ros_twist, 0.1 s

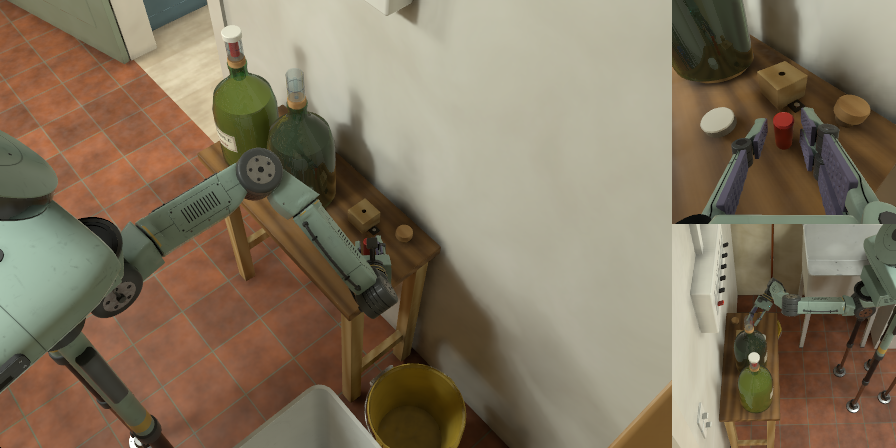R 748 -238 46, 65 56 -51, 65 -76 0, 38. Base. Camera 36 -724 1365, 44 37 -82, 62 -78 -1

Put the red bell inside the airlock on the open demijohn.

twist: {linear: {x: 0.003, y: -0.003, z: 0.009}, angular: {x: -0.41, y: 0.43, z: 0.28}}
gripper: {position: 0.038}
cmd_vel: {linear: {x: 0.000, y: 0.000}, angular: {z: 0.00}}
